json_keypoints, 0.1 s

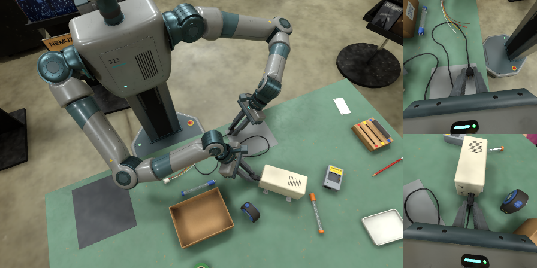R 602 245 29, 40 42 -82, 72 -70 0, 19. L 383 286 20, 0 -55 -84, -100 1 0, 22. Base. Camera 814 10 957, -45 13 -88, 41 91 -8
{"right": {"points": [553.3, 195.1, 126.4, 587.7, 258.6, 28.6, 615.5, 231.4, 28.5]}, "left": {"points": [383.6, 351.0, 120.9, 362.4, 285.8, 20.2, 404.3, 285.5, 20.3]}, "base": [0.0, 0.0, 0.000]}

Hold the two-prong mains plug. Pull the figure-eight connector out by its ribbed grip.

{"right": {"points": [546.8, 187.6, 127.3, 587.4, 244.0, 29.0, 601.8, 229.9, 28.9]}, "left": {"points": [383.4, 350.6, 121.1, 373.0, 285.3, 20.5, 393.1, 285.1, 20.5]}, "base": [-0.3, -0.3, 0.000]}
